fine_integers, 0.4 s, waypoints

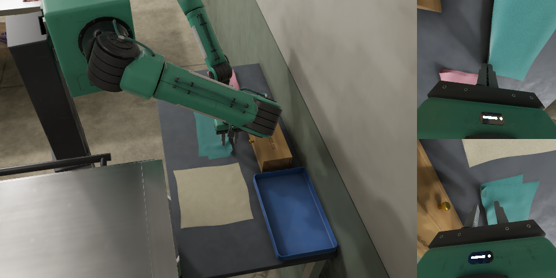R 465 -107 895, 0 0 -100, -98 18 0, 36. L 498 77 880, 1 1 -100, -98 19 -1, 2. Base. Camera 25 -1081 2126, 23 62 -75, 94 -35 0
46543,-10704,89468,-20092,24121,-37,3604,49821,7651,88022,-19902,24189,3,204,0,0,0

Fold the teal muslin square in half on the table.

46588,-10455,90157,-20101,24132,-27,3604,49826,7642,88013,-19900,24184,-7,0,-7,-2,2
